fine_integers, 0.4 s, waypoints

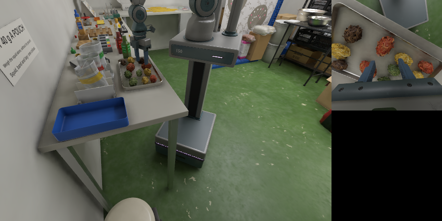R 244 -258 889, 0 -1 -100, 26 97 -1, 56. Base. Camera 938 191 1236, -69 -30 -66, -40 92 0
24364,-25757,88894,4125,31130,-145,5595,0,0,0

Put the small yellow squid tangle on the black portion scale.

31992,-20449,88775,11043,29429,-71,5595,3,-1,-4
